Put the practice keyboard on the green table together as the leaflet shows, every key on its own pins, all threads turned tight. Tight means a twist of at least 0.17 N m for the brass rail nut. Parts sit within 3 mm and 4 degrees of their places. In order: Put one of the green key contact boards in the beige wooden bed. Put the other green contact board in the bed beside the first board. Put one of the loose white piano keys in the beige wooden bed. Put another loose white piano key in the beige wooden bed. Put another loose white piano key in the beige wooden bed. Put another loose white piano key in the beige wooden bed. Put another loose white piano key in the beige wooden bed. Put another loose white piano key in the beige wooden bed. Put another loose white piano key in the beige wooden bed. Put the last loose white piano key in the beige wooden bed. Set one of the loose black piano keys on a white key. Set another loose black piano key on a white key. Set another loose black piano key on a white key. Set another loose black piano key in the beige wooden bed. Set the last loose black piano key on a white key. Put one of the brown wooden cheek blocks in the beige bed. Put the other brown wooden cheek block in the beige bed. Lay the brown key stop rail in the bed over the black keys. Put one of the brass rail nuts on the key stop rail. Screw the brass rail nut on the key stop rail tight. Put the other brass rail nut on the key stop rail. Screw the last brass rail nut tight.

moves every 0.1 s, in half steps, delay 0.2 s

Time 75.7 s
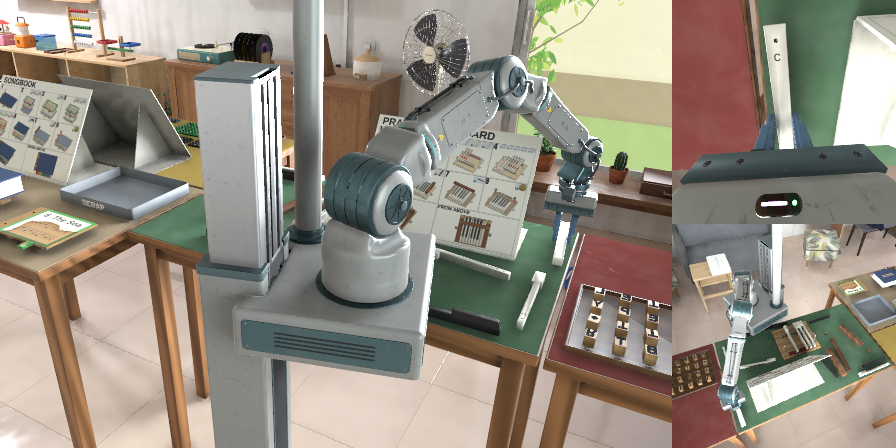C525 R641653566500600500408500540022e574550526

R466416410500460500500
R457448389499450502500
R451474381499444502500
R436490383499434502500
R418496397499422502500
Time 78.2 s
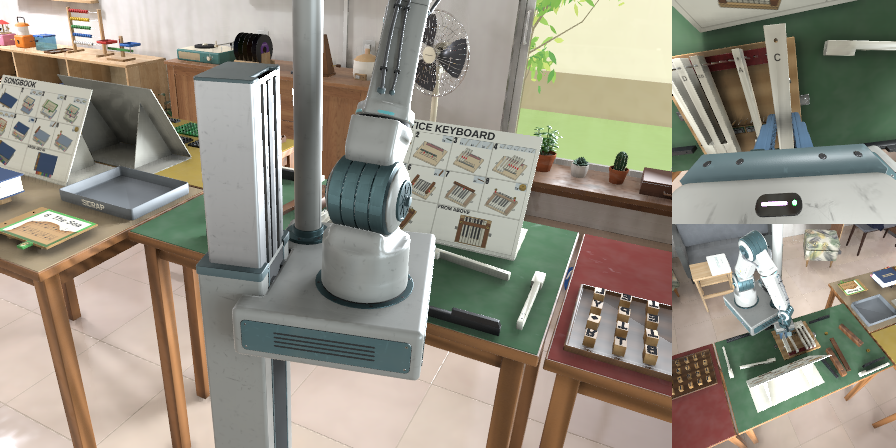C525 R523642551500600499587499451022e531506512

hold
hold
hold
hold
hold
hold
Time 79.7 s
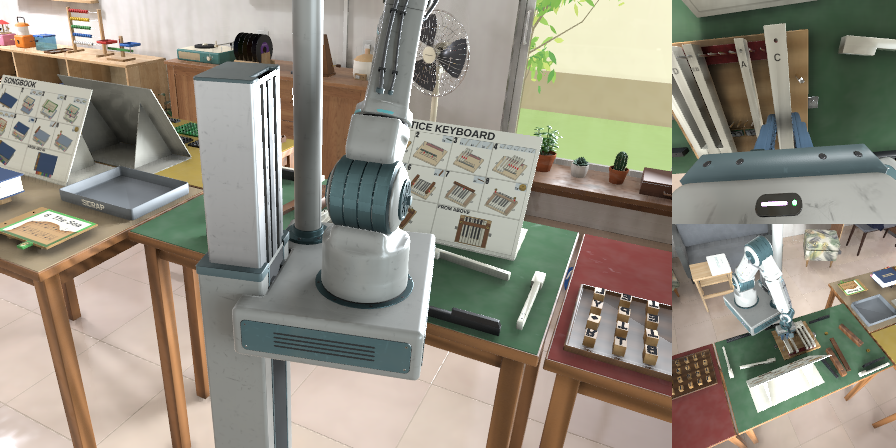C525 R521647551500600499589500454022e530508515

R499514498
R499516498
R499514498
R501514498
R501514498
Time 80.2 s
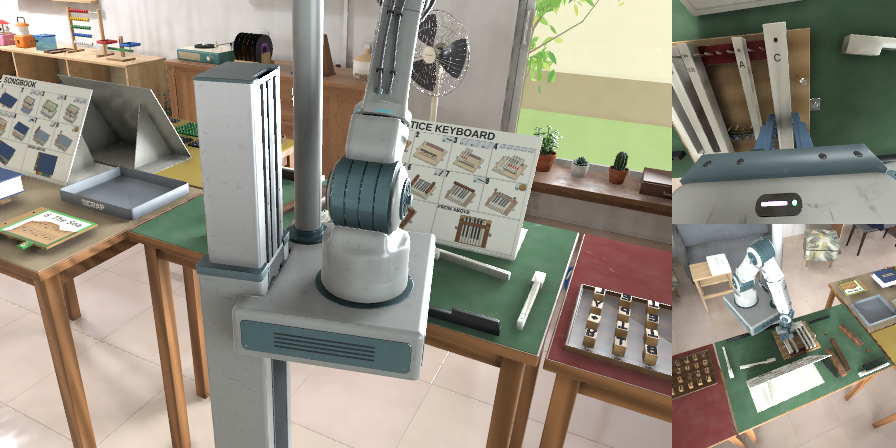C525 R521649551501600500589500454022e529510518

R501514498
R500500500500500500500
hold
hold
hold
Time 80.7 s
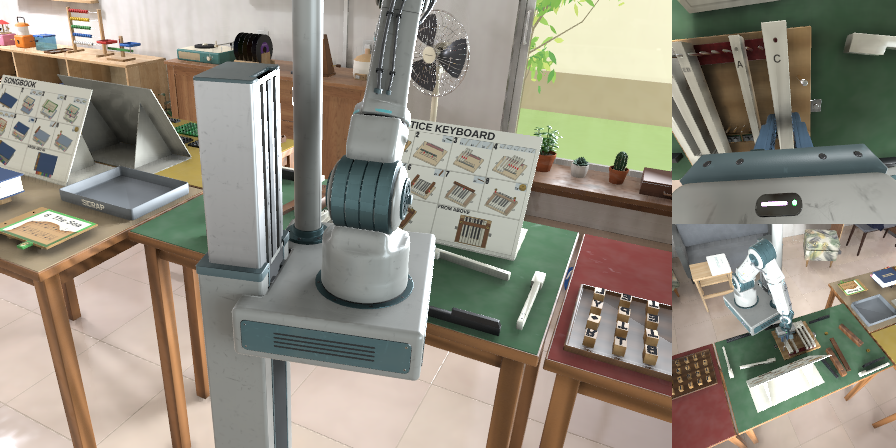C525 R521650551501600500589500454022e529510518

hold
hold
R500490500499500502500
R500482500498500501500
R501480498493500504500
R500486500485500508500
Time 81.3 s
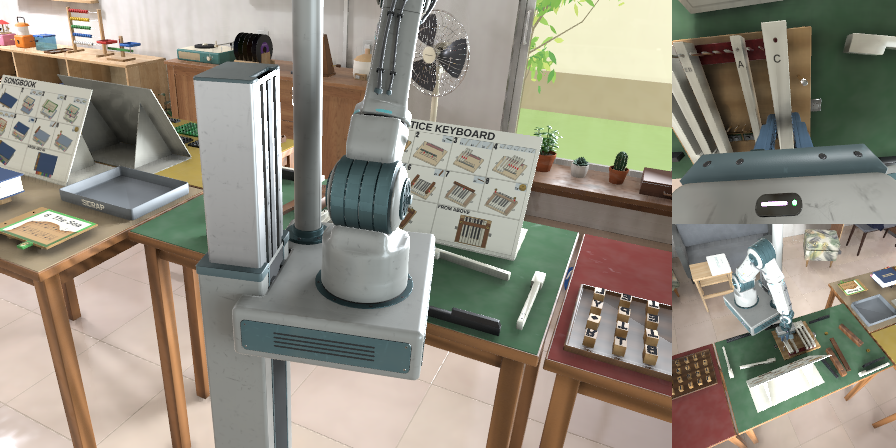C525 R521649551500600500589500454022e530509517

R500490500485500510500
R500490500488500507500
R499492498493500504500
hold
R500500500
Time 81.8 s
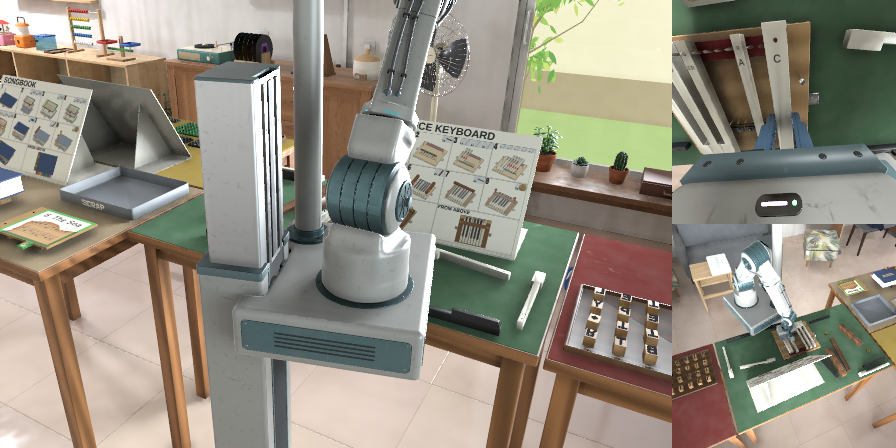C525 R521646551494599489589500454022e537511516

hold
hold
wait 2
R498502499
R497504497
R497506497
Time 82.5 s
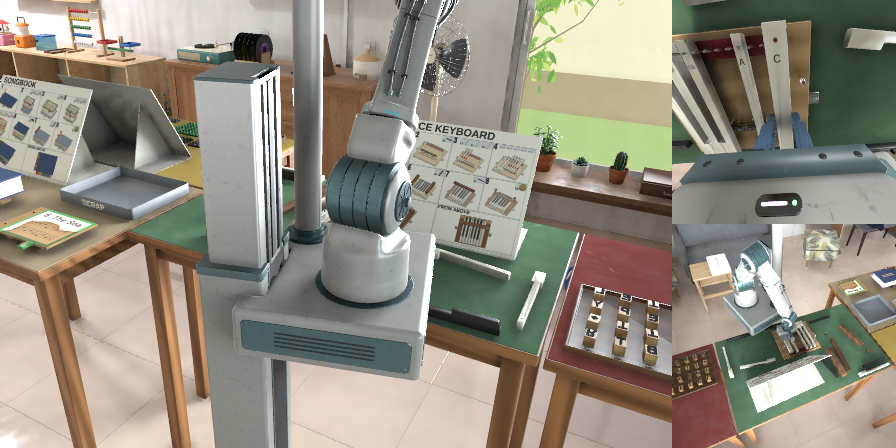C525 R521646551494599489589500454022e537511516

R498506499
hold
R498502499
hold
R499502498
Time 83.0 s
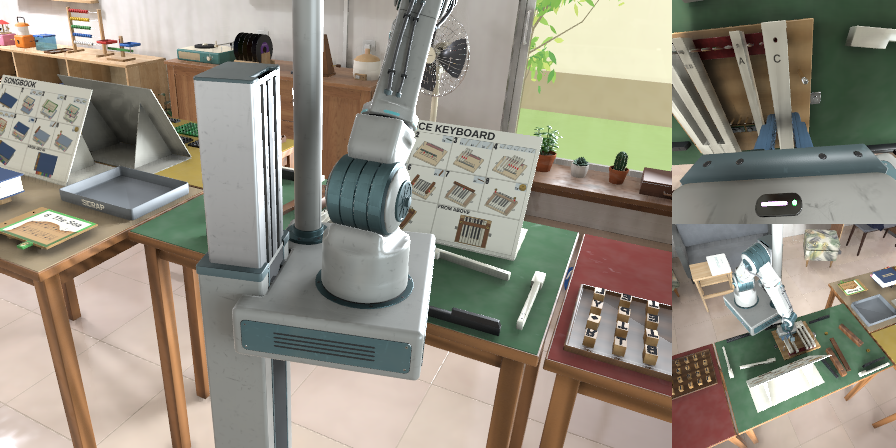C525 R520647551494599489589500454022e537512517

R501502498
R502502499
R502502499
R502502501
R501502502
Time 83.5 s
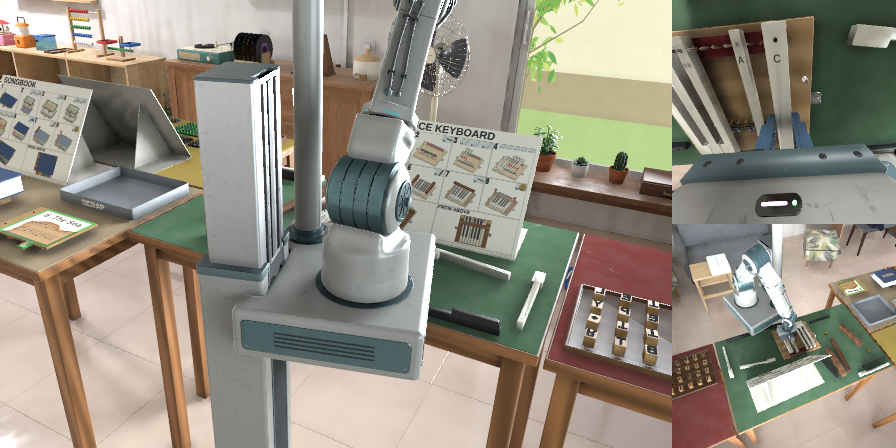C525 R520648551494599489589500454022e537512518

R499502504
R499506502
R499510502
R502510501
R500510500
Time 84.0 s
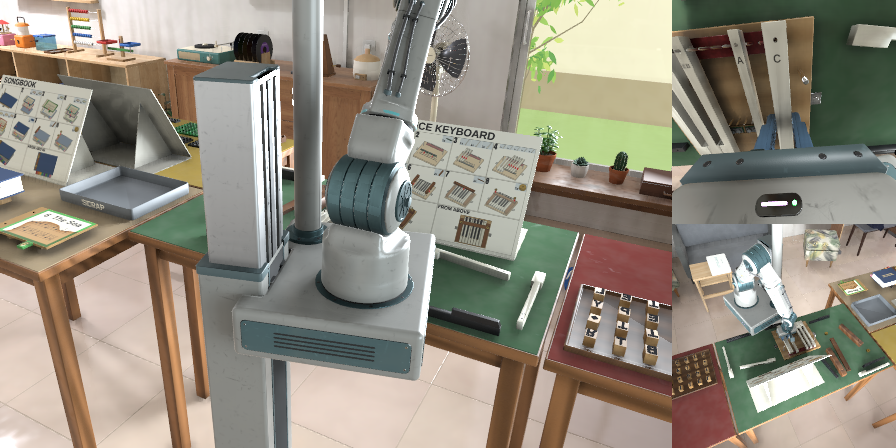C525 R520649551494599489589500454022e537513519

R500512500
R500512500
R500510500
R500510500
R500510500
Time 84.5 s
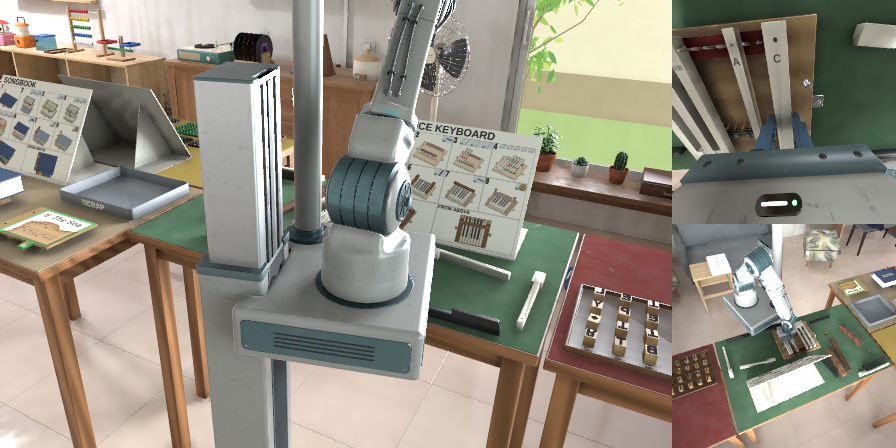C525 R520652551494599489589500454022e537515521

hold
hold
hold
R500500500501500498510
R500500500501500498506
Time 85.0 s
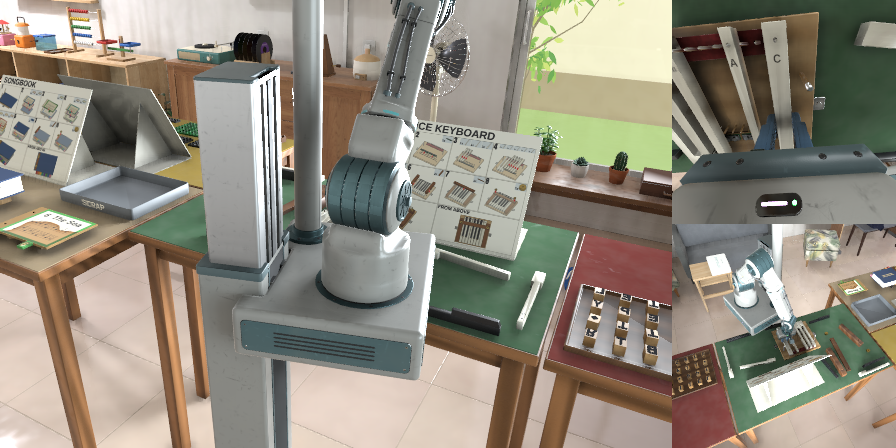C525 R520653551494599489589500454022e537515522

hold
hold
hold
hold
R502492501504500499500
R505472503514502493500
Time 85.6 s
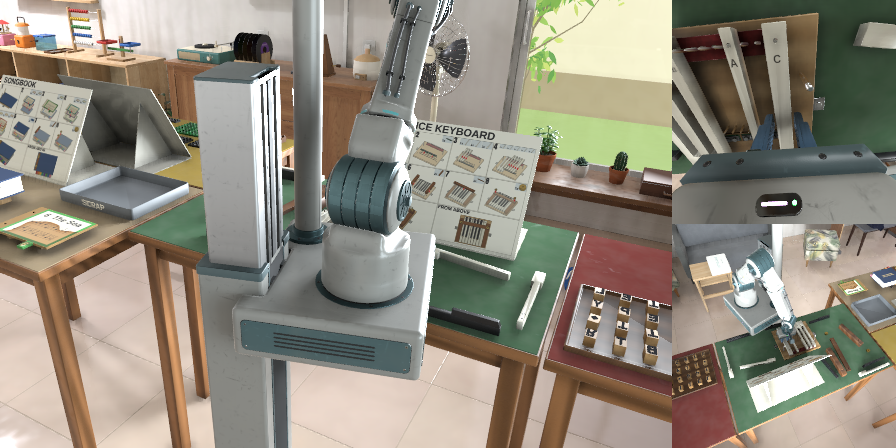C525 R520653551495599489589500454028e536515522

R517454505520516489500
R545442504513548489500
R574448501505578495500
R591466500500596500500
R596484499500604500500
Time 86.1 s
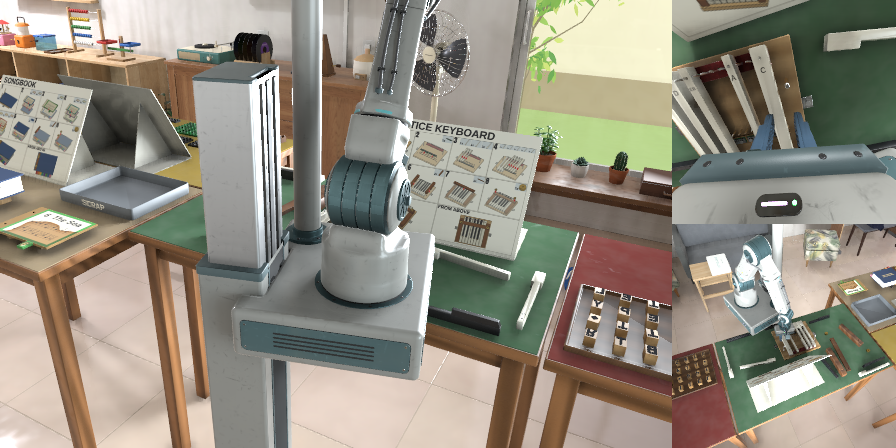C525 R529642552500600500570500429028e532506511

R596494499498606499500
R593500500498602499500
R589506499500596500500
R583514500501590498500
R575522499499582498500
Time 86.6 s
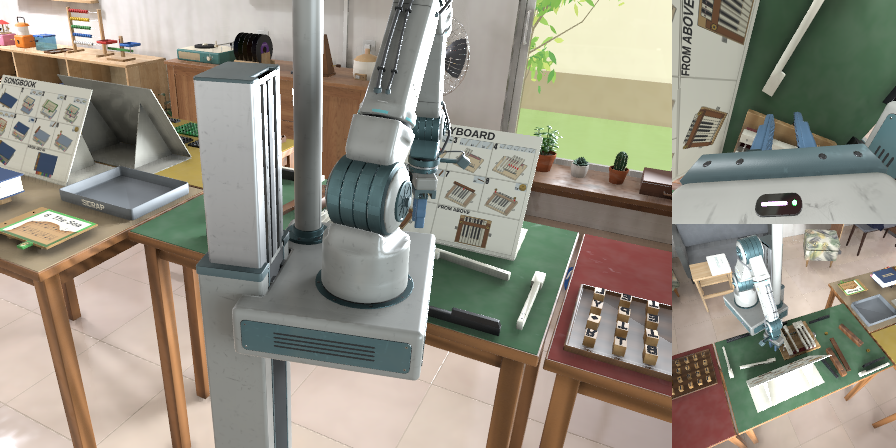C525 R555641552499600500478499402028e538507510

R560532500499566498500
R537540500501540498500
R517536498501518498500
R504520499
hold
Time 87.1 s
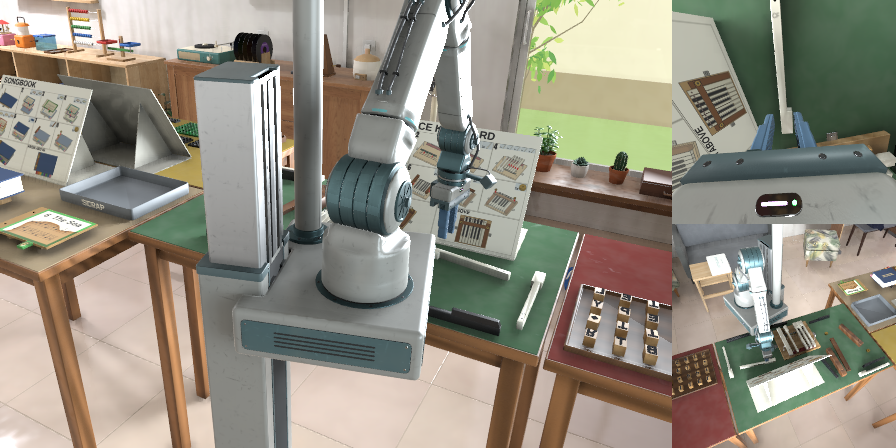C525 R566649552500600499441499420028e543513517

hold
hold
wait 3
R511506490500500500497
R521516483
R534530472
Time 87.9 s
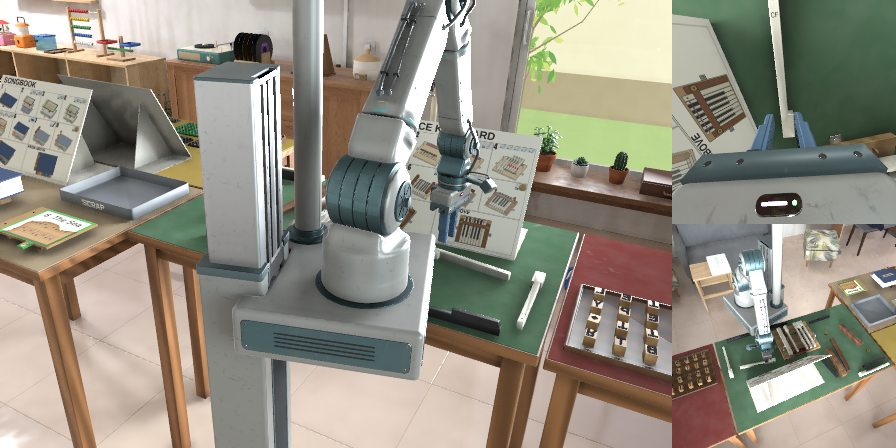C525 R567650552500600499441500420025e544514517

R537538471
R527540478
R513534491
R502520499
hold
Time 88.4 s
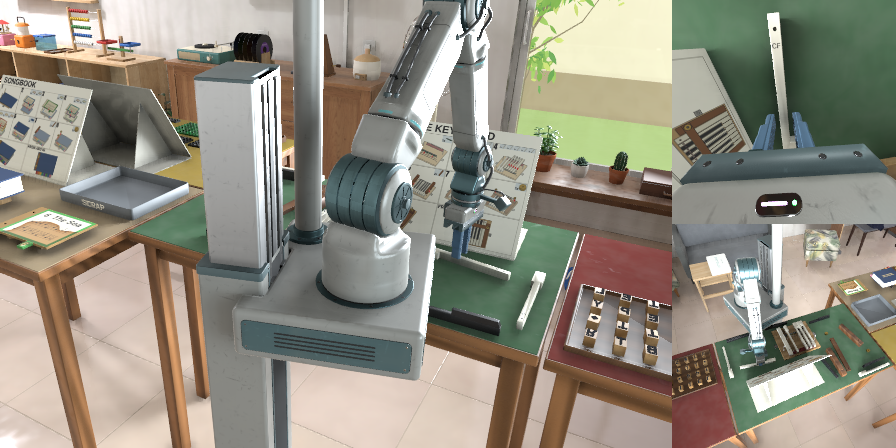C525 R574659546500600499441499420025e552520519

R498500499502500501500
hold
hold
R500498500500500500475
hold
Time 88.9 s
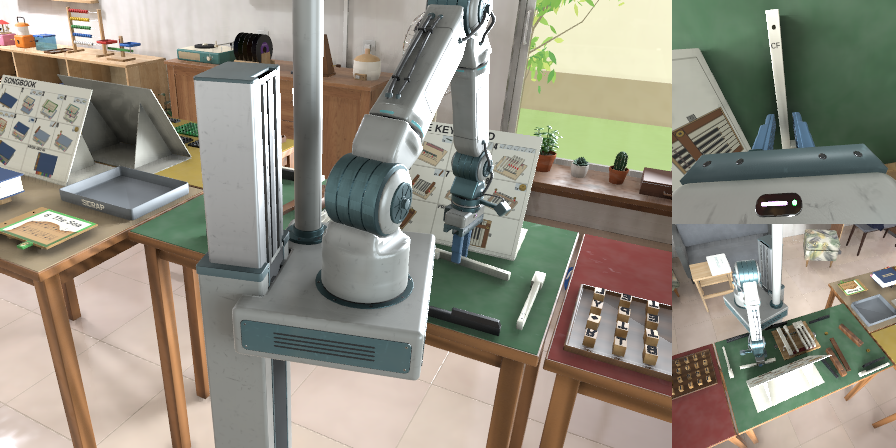C525 R574660546500600500441500420025e553520519

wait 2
R501496498
R501476498
R500450500
R500418500
R500398500
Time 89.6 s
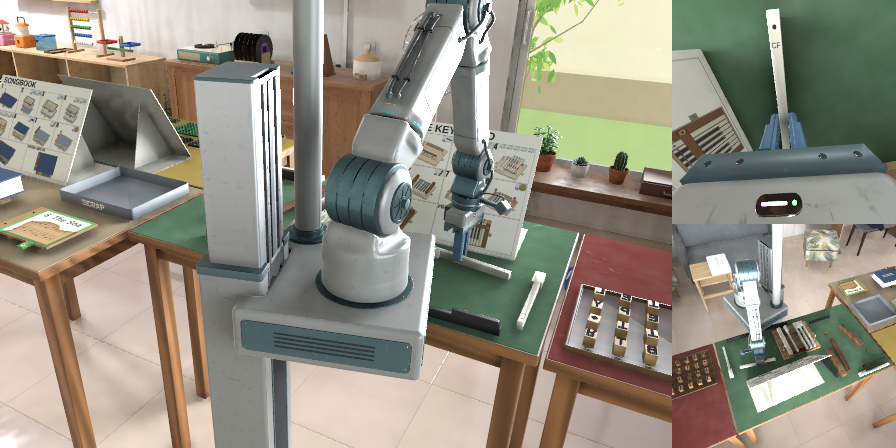C525 R574656546500600500441500420012e551517516

R500406500
R500432500
R502466501
R500488500
hold
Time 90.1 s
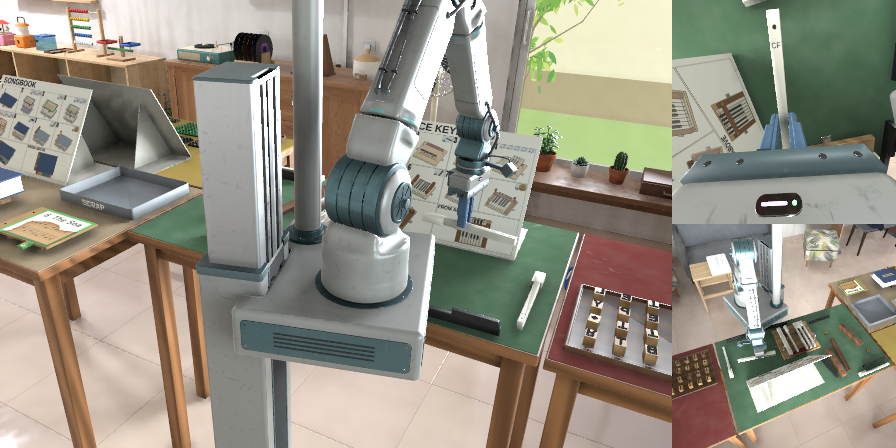C525 R574636546500600500441500420012e542505505

hold
B499500501
B491500509
B476500523
B460499540
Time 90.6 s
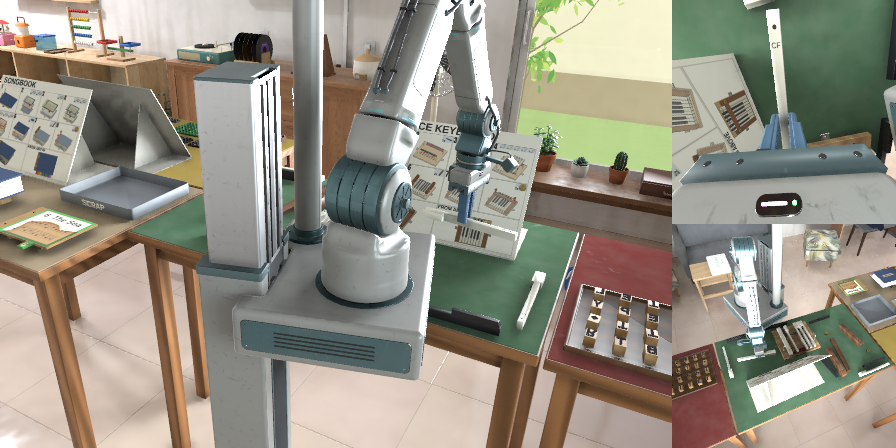C525 R572635548499600500441500419012e541505506

R493498502 B450498551
B447497554
B452498548
B463498535
B480499518
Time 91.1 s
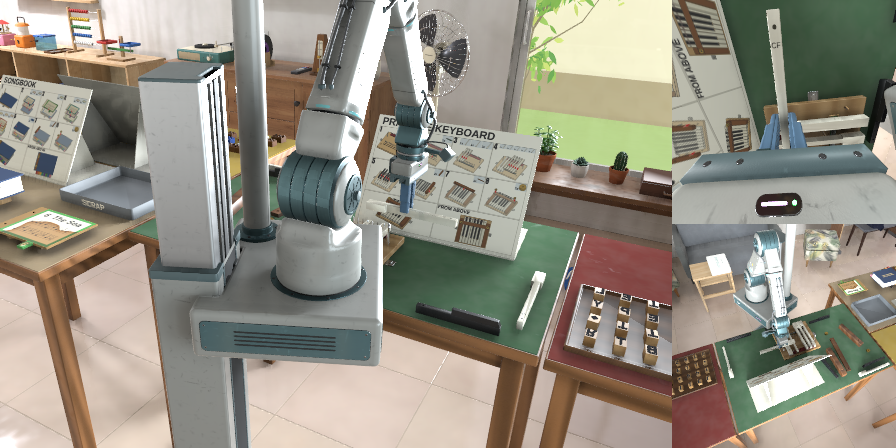C525 R534635561500600500455500411012e510505515

hold
R507500498
hold
hold
hold
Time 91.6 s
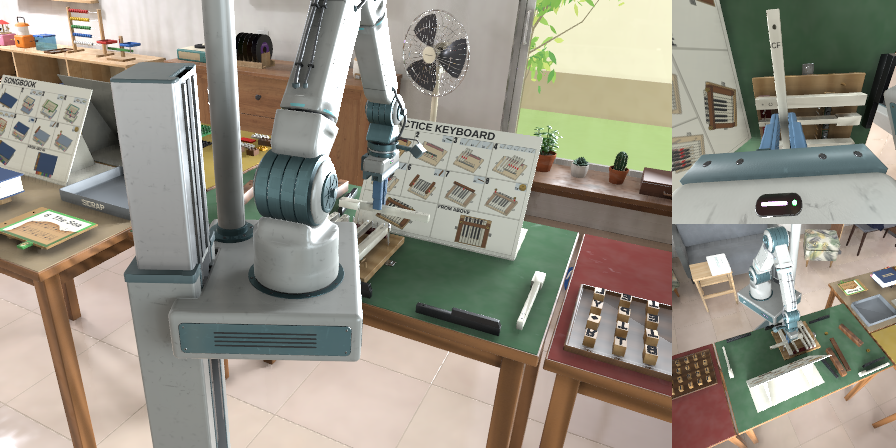C525 R527635563499600500458500409012e504505516

hold
R490502499500484500500 B500500500
R476504498500466500500
R458506495500438500500
R444508493500416500500
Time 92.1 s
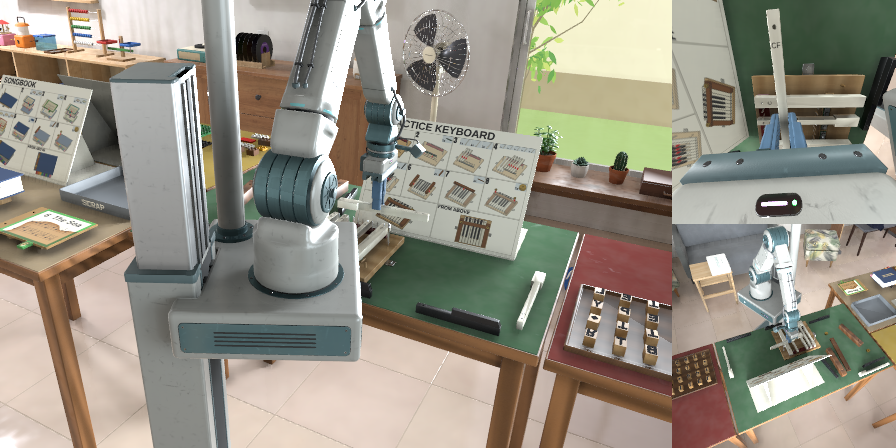C525 R525635563500600500468500405012e504505516

R438510494502404501500
R436510493499402502500
R438510494499406502500
R439512494499410502500
R446516494500418500500
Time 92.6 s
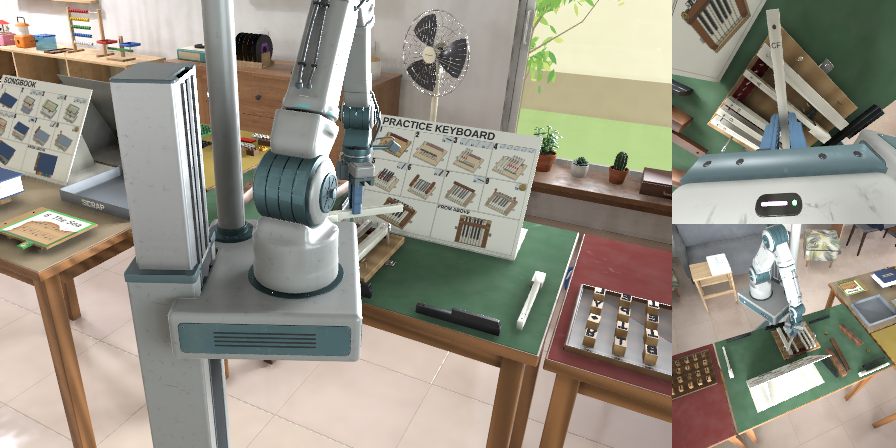C525 R509638561500600500548500412012e503504515

R454518494502426501500
R466526495499448502500
R480530497499470502500
R492524500500488500500
R496514499
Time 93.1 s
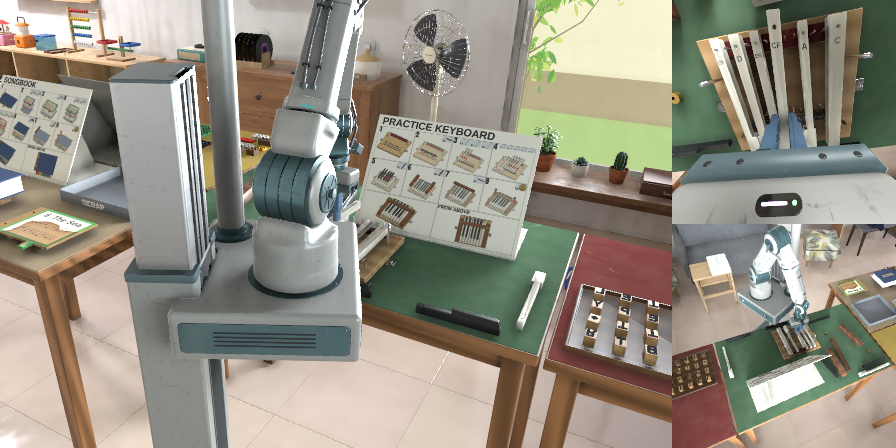C525 R499644559499600500587500451012e503507519

hold
hold
R502500501
hold
hold
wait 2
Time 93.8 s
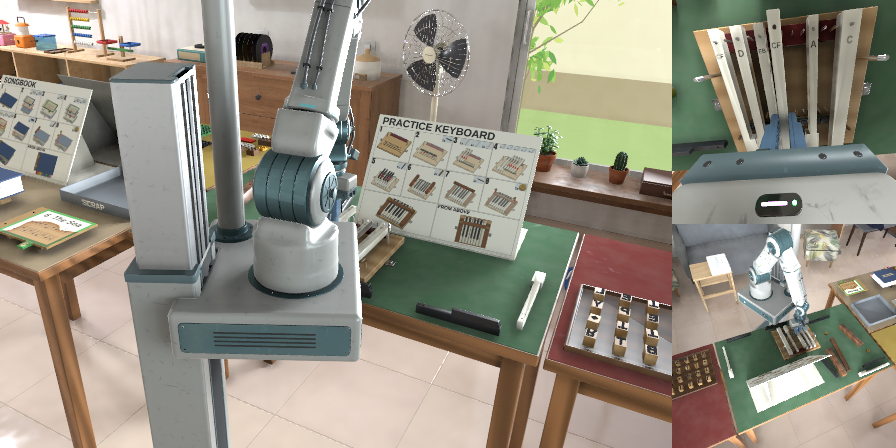C525 R498646559500600500588500452012e503508521

R498500501500498500500
R496500501
R494502500500496500500
R496506501
R498510501
R498510501
R498510499
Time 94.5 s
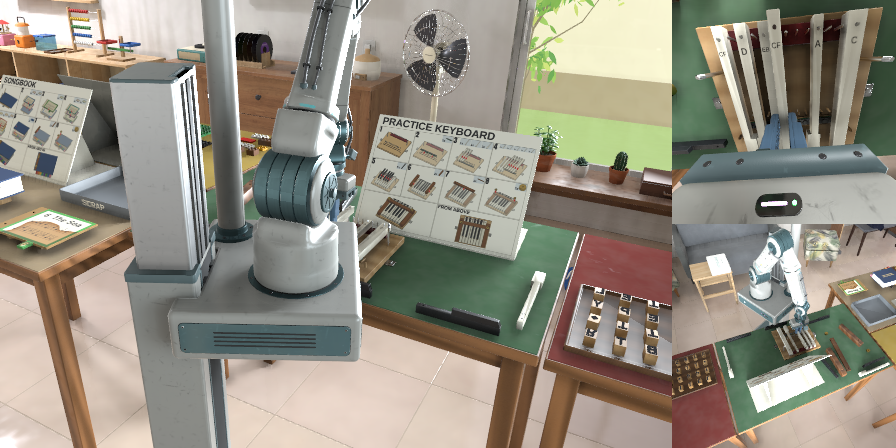C525 R497647560500600500589500454012e502509522

R500510500
R500512500
R500510500
R500510500
R500510500
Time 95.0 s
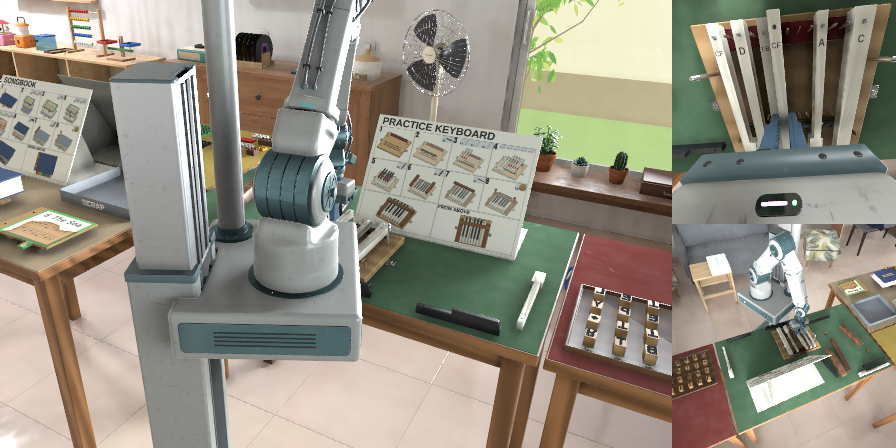C525 R497650560500600500589500454012e502511524

R500508500
hold
hold
hold
R500500500500500500510
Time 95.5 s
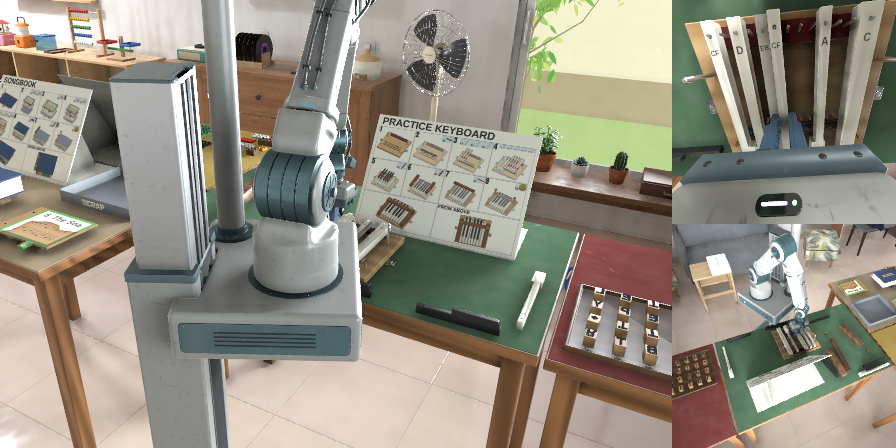C525 R497651560500600500589500454012e502512526

R500500500500500500506
hold
hold
R502490499500502500500
R507474496500504500500
R531466486500524500500
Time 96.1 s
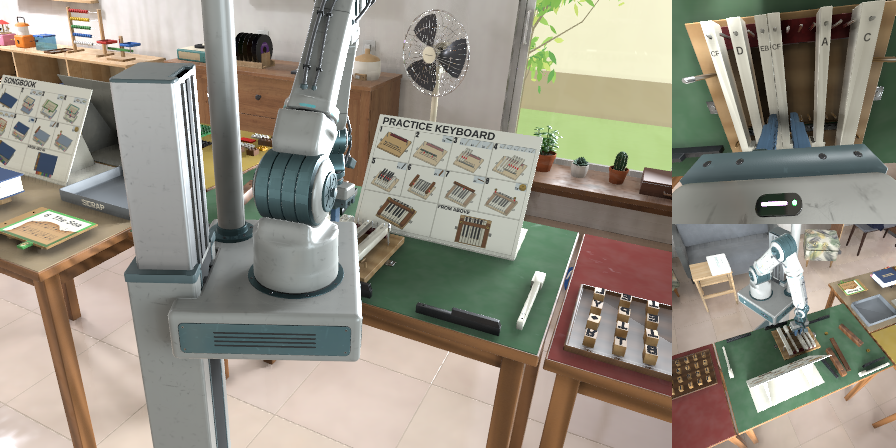C525 R497651560500600500589500454018e502511525

R570470471500556500500
R602480459500582500500
R618488453500596500500
R623496452500600500500
R625498453498600499500
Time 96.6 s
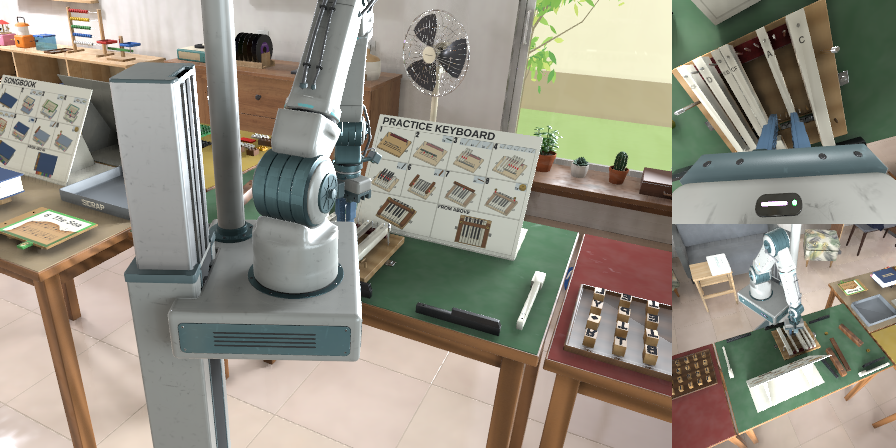C525 R513645554499600500561500420018e509506515

R625500451498598499500
R623500450499598498500
R623500450501600498500
R623500452501600498500
R625500453500600500500
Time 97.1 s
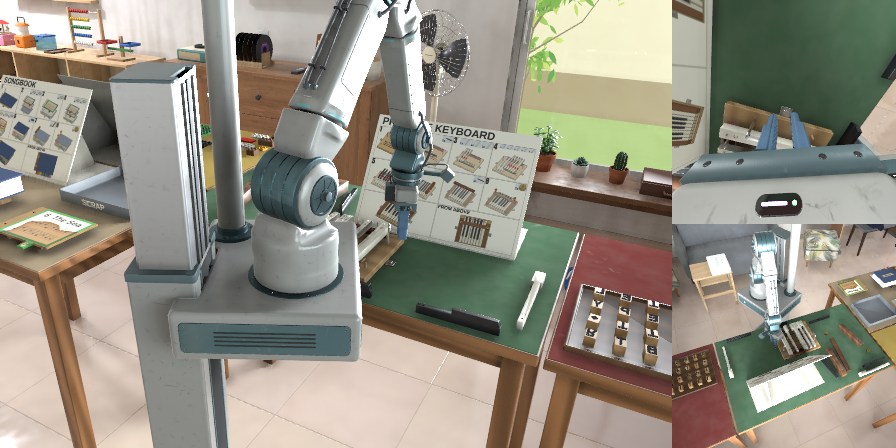C525 R546644542499600500475500403018e520508510

R623500452498598499500
R623500450498598499500
R623502452499598498500
R620502454499596498500
R613502456501592498500
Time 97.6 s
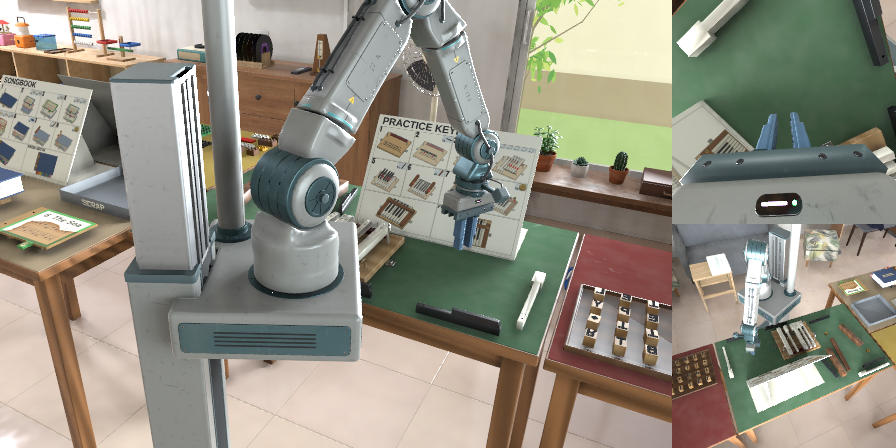C525 R578644530499600500408499460018e532515511

R607504458501586498500e551544503
R598508460500578500500
R576516471500560500500
R546526481499538498500
R521524491499518498500
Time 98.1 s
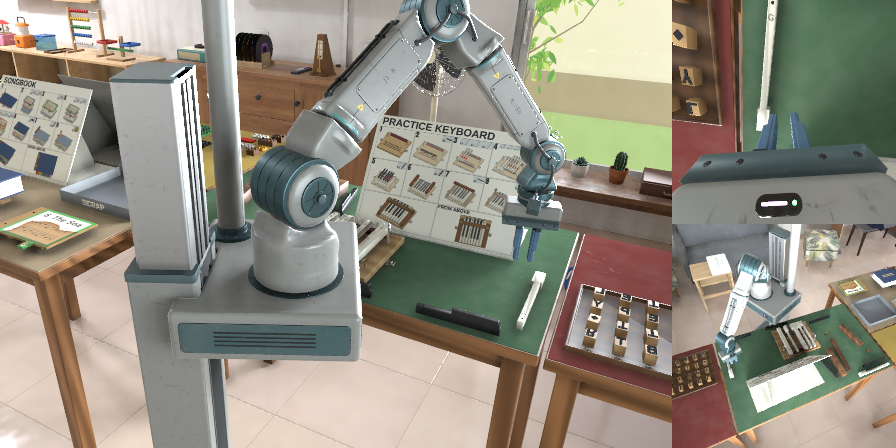C525 R606646519499600500407499536018e545527513

hold
hold
hold
R500500500
hold
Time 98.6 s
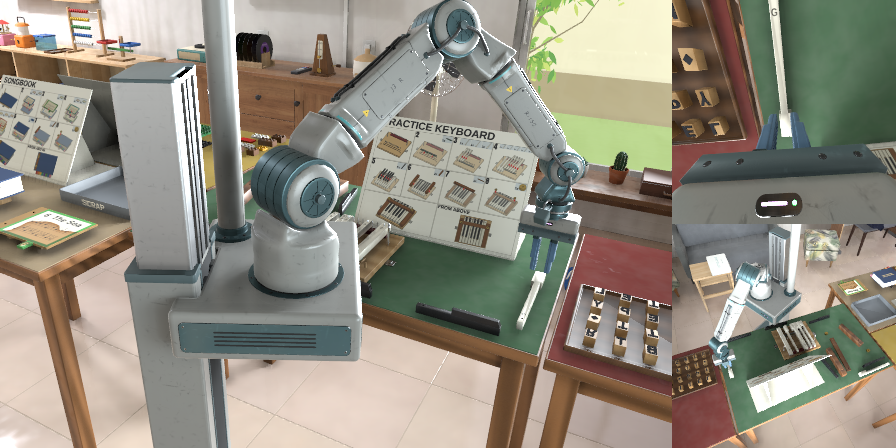C525 R610649518500600500412500547018e547530514

hold
hold
R493508488500500500506
R486518475
R479530461
R477538456
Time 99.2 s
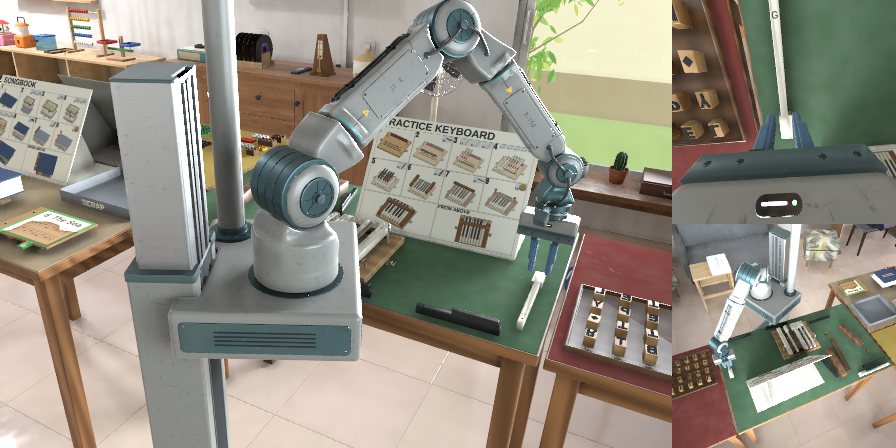C525 R609651515500600500412500547024e548530513

R484540469
R493534486
R499520498
hold
hold
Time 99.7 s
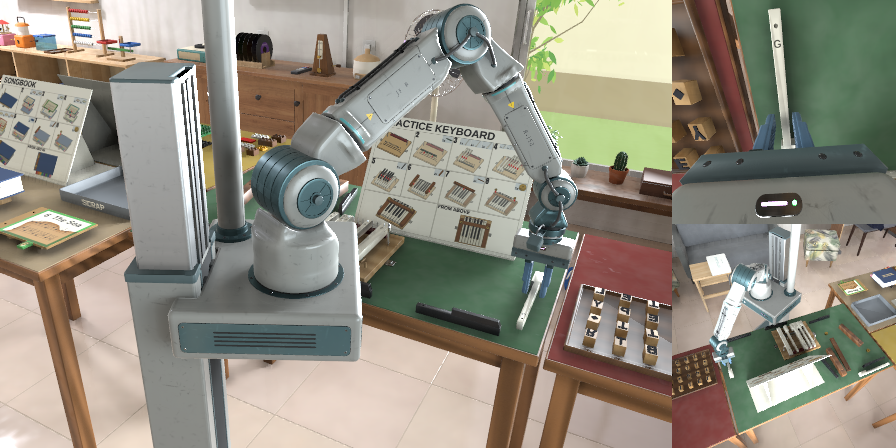C525 R606660509500600500412500547024e551532510

R500500500500500500476
hold
hold
hold
R500496500
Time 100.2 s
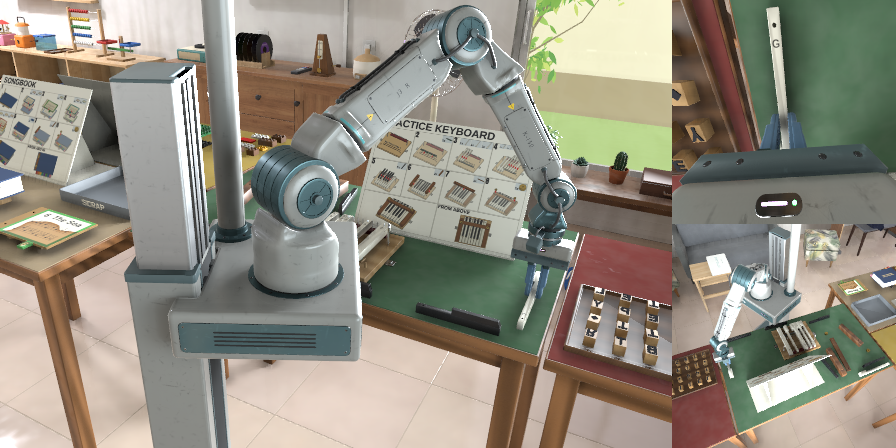C525 R606660509500600500412500547011e551532510

R500478500
R496454501500496500500
R477424510502480501500
R453404522500460500500
R424414537500434500500
R400440548499412502500
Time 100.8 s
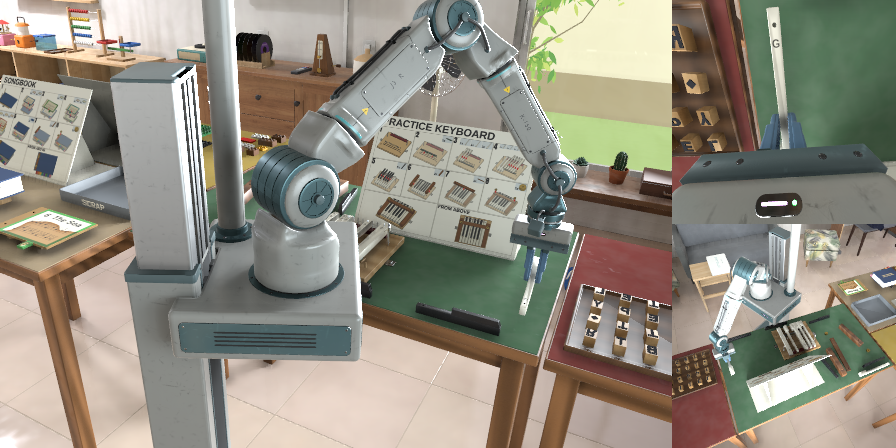C525 R602646511500600500406500534011e543521508

R386468554499398502500
R381484557499394502500
R379494558499394502500
R381498557499394502500
R381500557501394502500
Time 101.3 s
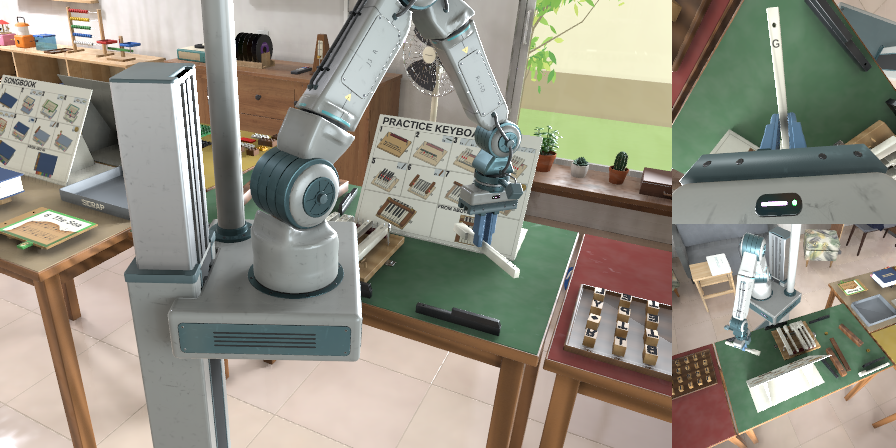C525 R573637524500600500414500449011e525507504

R381500557501394502500
R381500557502394501500
R381498557500394500500
R381498557500396500500
R383500558499398502500
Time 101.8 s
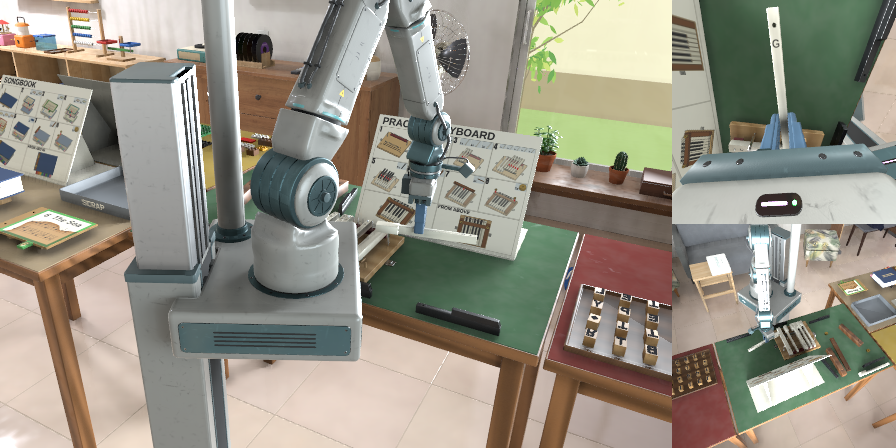C525 R541637539500600500494500400011e514502504

R388504555499400502500
R393506550499406502500
R403512546501414502500
R416520542501426502500
R443532528500448500500
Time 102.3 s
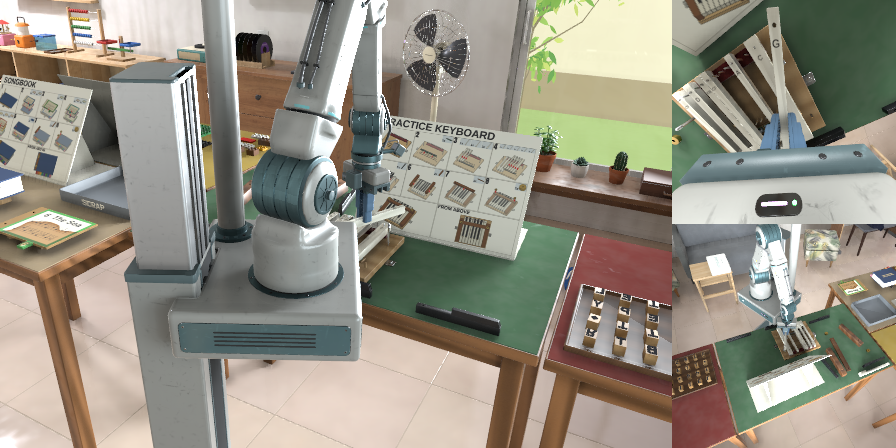C525 R510639553500600500577500436011e506502510

R469538514500472500500
R488530505502488501500
R498516501
hold
hold
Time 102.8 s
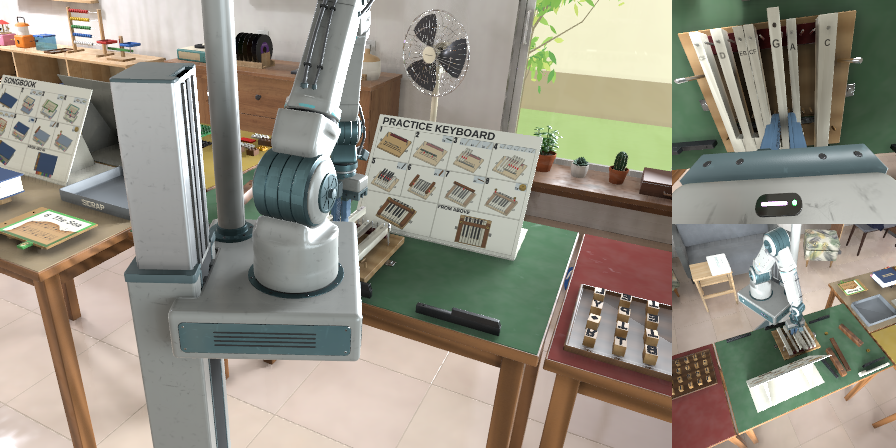C525 R504645556500600500588500453011e505507518

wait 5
R498502499
R494502500498498499500
R492504500
R496506501500498500500
R498510499
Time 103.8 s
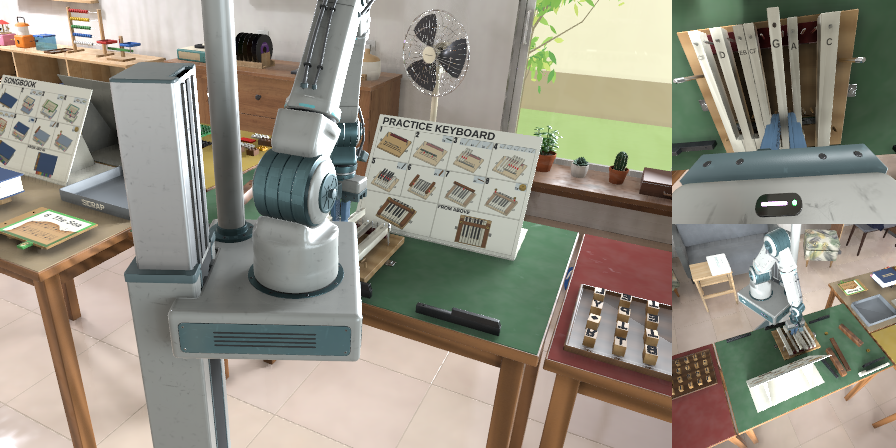C525 R503646556500600500588500453011e504508519

R501512498
R500512500
R500512500
R500512500
R501512498
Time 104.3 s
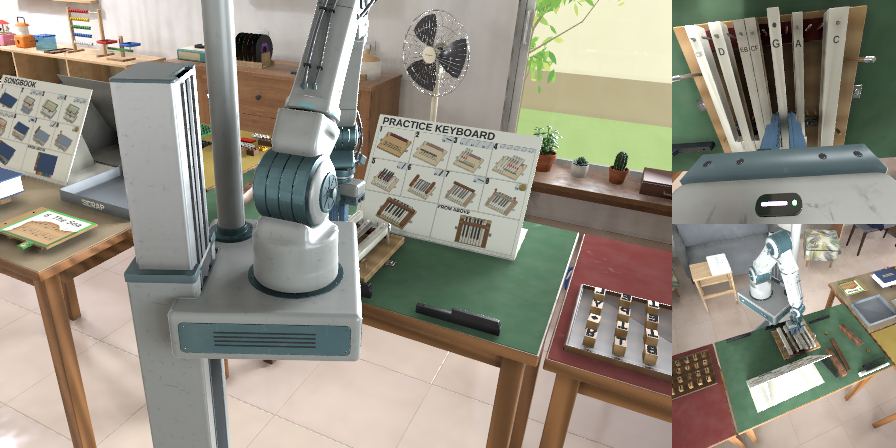C525 R503649556500600500589500454011e504509522

R500512500
R500512500
R500510500
R501510498
R501508498
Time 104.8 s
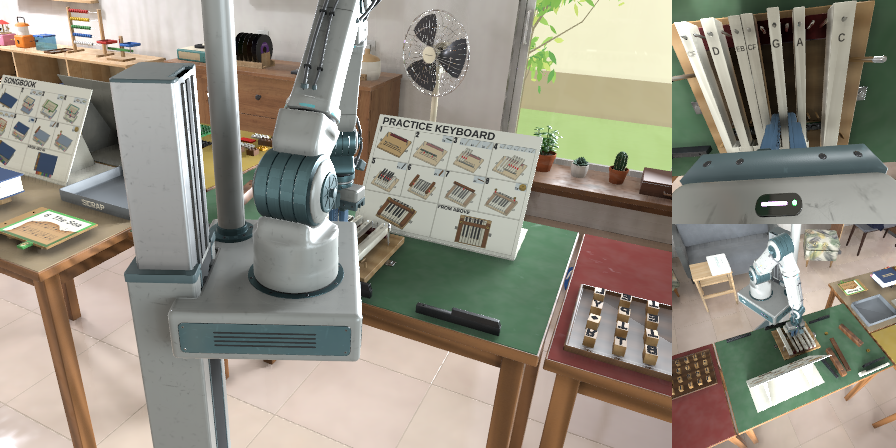C525 R503652556500600500589500454011e504511524

R500504500
hold
hold
R500500500500500500510
R500500500500500500506
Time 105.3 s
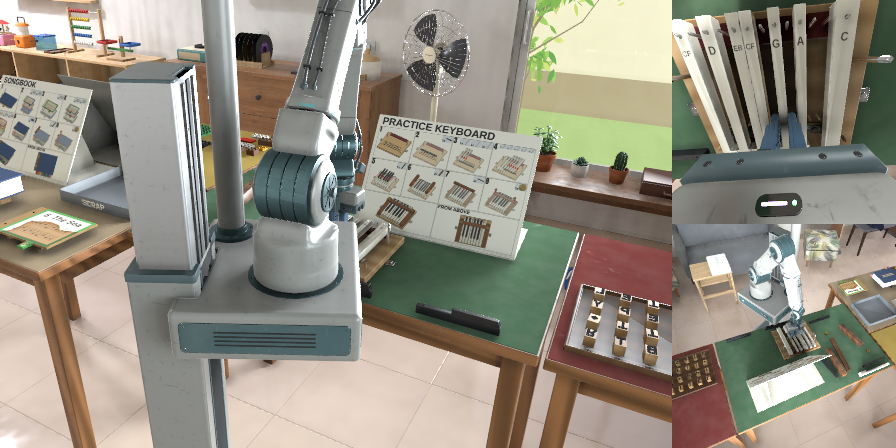C525 R503653556500600500589500454011e504512525

hold
hold
R501498498
R501486498
R500472500
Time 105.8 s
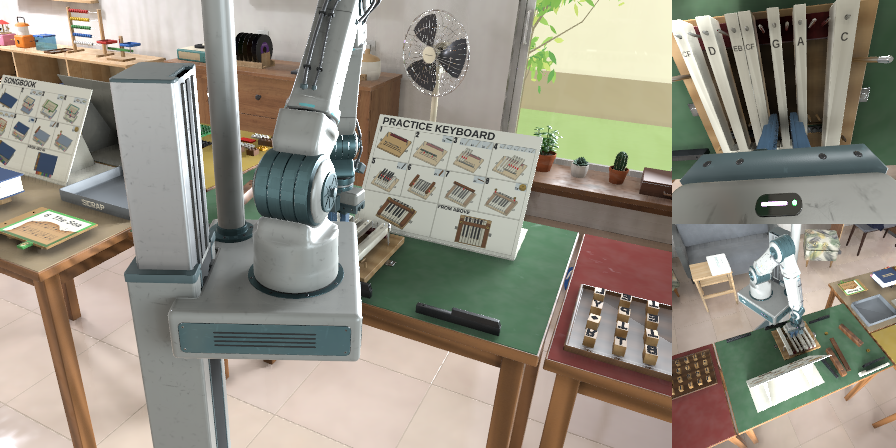C525 R503653556500600500589500454017e504512525

R500448500
R500434500
R500438500
R498458499
R500480500
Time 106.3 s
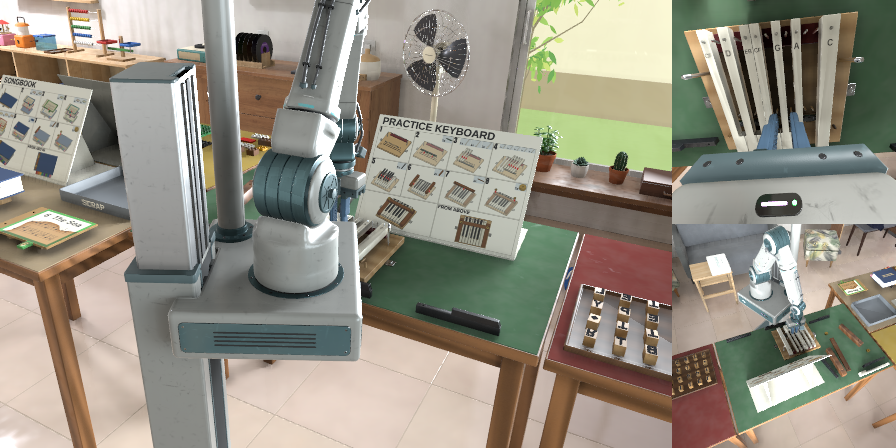C525 R503641556500600501589500454017e504504514

hold
hold
hold
B499500503
B496500510
B491500522
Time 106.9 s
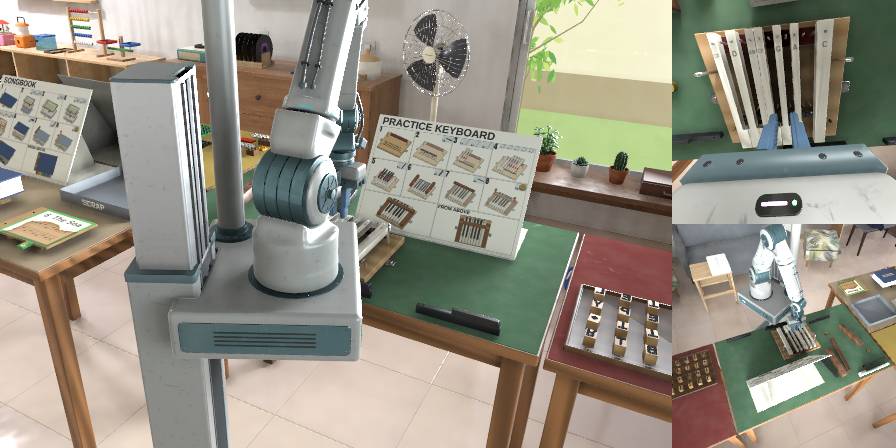C525 R503638556500600500589500454017e503503512

B485500535
R496500501 B480499547
B476499556
R498498499500498500500 B473498564
B469498570
